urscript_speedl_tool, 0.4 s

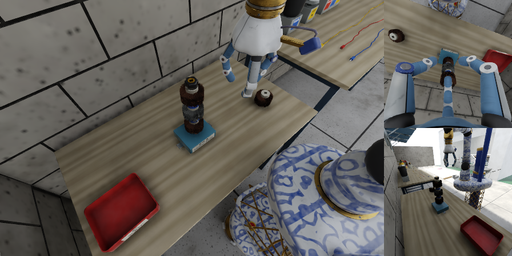R 109 286 317, 0 100 0, -91 0 -42, 49, tips 0 -33 146, 28 16 147, -28 16 147. Base. Camera 669, -4 83 56, 100 5 0

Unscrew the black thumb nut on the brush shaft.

speedl(in_tool([0.000, 0.000, 0.000, 0.00, 0.00, 0.00]), a=5)
rq_move(167)
set_thumb([0.000, 0.000, 0.000])
set_index([0.000, 0.000, 0.000])
set_middle([0.000, 0.000, 0.000])
set_base([-0.012, 0.075, 0.002])
